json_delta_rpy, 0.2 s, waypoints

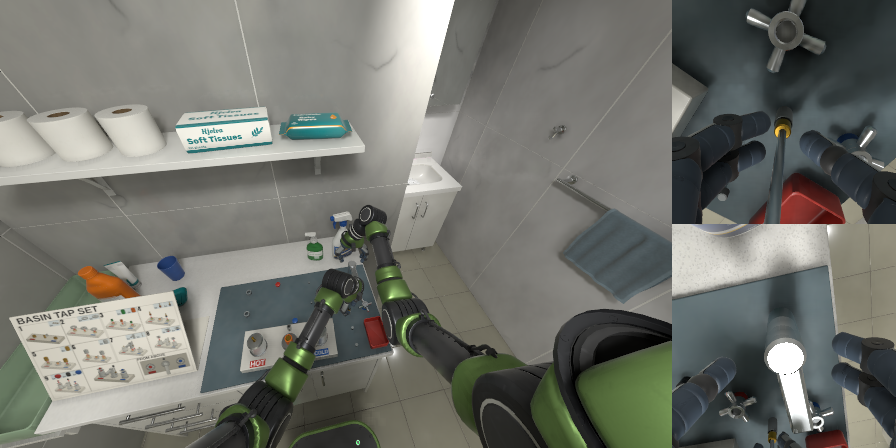R 667 -194 1047, 0 -4 -100, -12 -99 4, 66, tips 0 -43 145, 12 41 147, -12 41 146. L 501 -147 976, -3 4 -100, 49 -87 -5, 21, tips 0 20 145, 12 -18 147, -12 -20 147. Base. Camera 116 -18 1792, 71 -14 -69, -19 -98 0

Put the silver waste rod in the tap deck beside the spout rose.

{"right": {"position": {"x": -0.1, "y": 0.0, "z": 0.0}, "thumb": {"thumb_x": 0.0, "thumb_y": -0.3, "thumb_z": 0.0}, "index": {"index_x": 0.0, "index_y": 0.4, "index_z": 0.0}, "middle": {"middle_x": 0.0, "middle_y": 0.8, "middle_z": 0.0}}, "left": {"position": {"x": -0.8, "y": 0.0, "z": -13.9}, "grip": 0.10, "thumb": {"thumb_x": 0.0, "thumb_y": -5.0, "thumb_z": 0.0}, "index": {"index_x": 0.0, "index_y": 6.0, "index_z": 0.0}, "middle": {"middle_x": 0.0, "middle_y": 5.0, "middle_z": 0.0}}, "base": {"forward": 0.1, "left": 0.1, "turn_left": 0.0}}
